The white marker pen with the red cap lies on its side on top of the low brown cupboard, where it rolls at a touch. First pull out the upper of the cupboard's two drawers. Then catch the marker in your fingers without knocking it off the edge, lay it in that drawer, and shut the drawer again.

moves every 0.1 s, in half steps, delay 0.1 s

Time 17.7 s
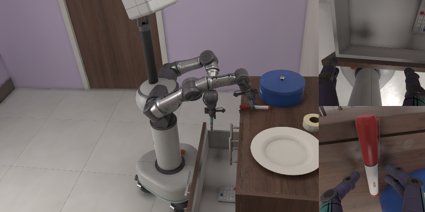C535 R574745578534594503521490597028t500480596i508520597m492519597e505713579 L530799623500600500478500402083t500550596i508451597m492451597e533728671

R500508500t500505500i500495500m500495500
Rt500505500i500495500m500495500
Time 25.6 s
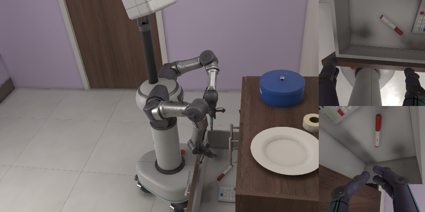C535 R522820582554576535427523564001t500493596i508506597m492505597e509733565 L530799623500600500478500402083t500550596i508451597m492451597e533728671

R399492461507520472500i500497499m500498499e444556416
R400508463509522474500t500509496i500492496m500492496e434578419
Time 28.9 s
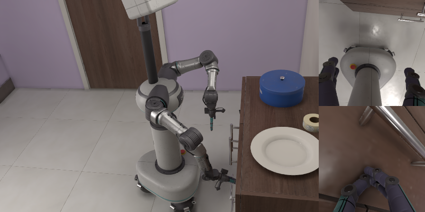C535 R549838551584555503466546582000t500504592i508496596m492497596e498761551 L530799623500600500478500402083t500550596i508451597m492451597e533728671

R422468518i500529502m500529502
R415462519t500478502e467460465
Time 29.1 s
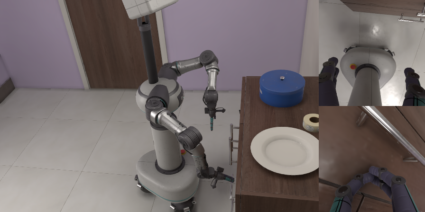C535 R539834553584555503466547582019t500484595i508514598m492515598e496756547 L530799623500600500478500402083t500550596i508451597m492451597e533728671

R417460517t500490500e458466465
R431464516m500504499
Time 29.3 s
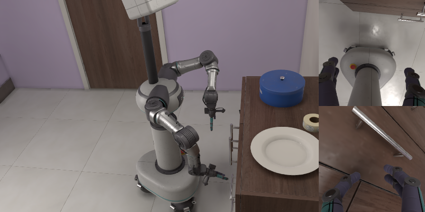C535 R532831555583555503467546582034t500477596i508523598m492523598e494754545 L529799623500600500478500402083t500550596i508451597m492451597e533729671

R450472512t500497499
R473486508t500499500i500500499
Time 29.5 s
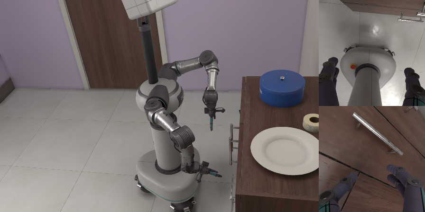C535 R524827556583555503466546582040t500474595i508526598m492525597e488749542 L529799623500600500478500402083t500550596i508451597m492451597e533729671

R491494502
hold
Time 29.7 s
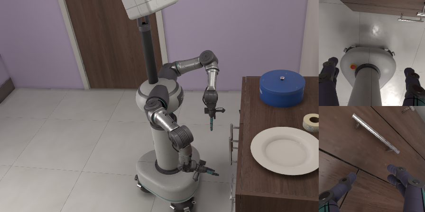C535 R523826557583555503466546582040t500474595i508525597m492526597e488749541 L529799623500600500478500402083t500550596i508451597m492451597e533729671

R500500500
hold
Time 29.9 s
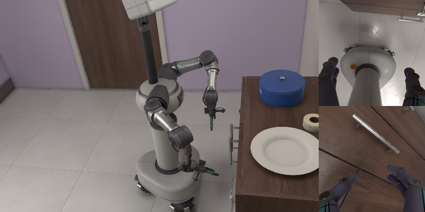C535 R523826557583555503466546582040t500474595i508525597m492526597e488749541 L530799623500600500478500402083t500550596i508451597m492451597e533729671

hold
hold
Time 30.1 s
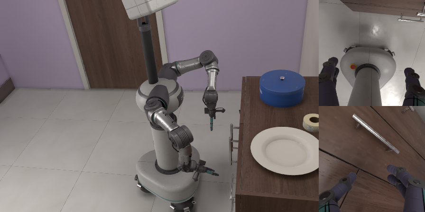C535 R523826557583555503466546582040t500474595i508525597m492526597e488749541 L530799623500600500478500402083t500550596i508451597m492451597e533729671

hold
hold
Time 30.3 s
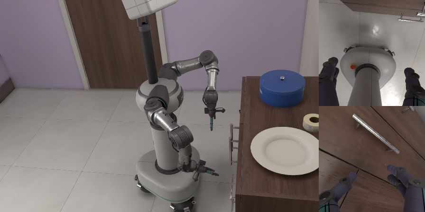C535 R523826557583555503466546582040t500474595i508525597m492526597e488749541 L530799623500600500478500402083t500550596i508451597m492451597e533729671

hold
hold
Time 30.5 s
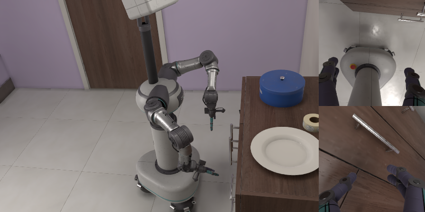C535 R523826557583555503466546582040t500474595i508525597m492526597e488749541 L530799623500600500478500402083t500550596i508451597m492451597e533729671

done
